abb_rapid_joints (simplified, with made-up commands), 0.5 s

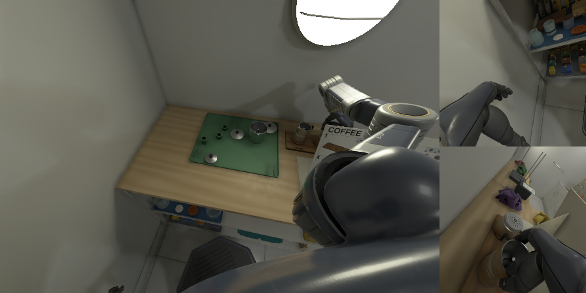R joints 71 84 -107 39 63 -86 111, 343 -727 914, 1 -1 -100, -73 -68 0, 62, tips 14 7 124, 23 85 125, 6 84 125, -10 43 56, -22 42 51. L joints -35 -53 21 75 12 10 20, 140 363 601, 0 0 -100, -100 -10 0, 96, tips 15 12 123, 21 -106 124, 4 -106 125, -13 -107 122, -28 -104 102. Torso joints 608. Base. Camera 99 -31 1462, 55 -25 -80, -41 -91 0
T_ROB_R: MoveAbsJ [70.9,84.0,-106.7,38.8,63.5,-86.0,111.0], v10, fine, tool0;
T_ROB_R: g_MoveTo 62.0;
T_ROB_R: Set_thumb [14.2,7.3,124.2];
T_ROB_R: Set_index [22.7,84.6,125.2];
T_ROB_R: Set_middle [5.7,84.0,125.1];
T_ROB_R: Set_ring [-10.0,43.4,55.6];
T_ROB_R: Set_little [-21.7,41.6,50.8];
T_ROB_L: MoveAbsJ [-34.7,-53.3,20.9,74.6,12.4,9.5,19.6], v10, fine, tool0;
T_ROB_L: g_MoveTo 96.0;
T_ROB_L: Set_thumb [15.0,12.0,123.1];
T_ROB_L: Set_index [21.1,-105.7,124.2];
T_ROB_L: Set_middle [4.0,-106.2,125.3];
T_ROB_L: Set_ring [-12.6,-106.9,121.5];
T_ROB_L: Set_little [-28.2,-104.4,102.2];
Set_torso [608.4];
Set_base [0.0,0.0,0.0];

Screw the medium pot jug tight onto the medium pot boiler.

T_ROB_R: MoveAbsJ [72.9,85.6,-107.3,42.9,63.7,-85.6,109.2], v40, fine, tool0;
T_ROB_R: g_MoveTo 47.0;
T_ROB_R: Set_thumb [17.1,53.3,113.2];
T_ROB_R: Set_index [21.3,59.0,121.3];
T_ROB_R: Set_middle [6.4,60.3,118.4];
T_ROB_R: Set_ring [-10.2,43.7,55.4];
T_ROB_R: Set_little [-21.3,41.6,50.8];
T_ROB_L: MoveAbsJ [-34.6,-54.0,20.9,75.7,12.4,9.1,19.8], v10, fine, tool0;
Set_torso [604.3];
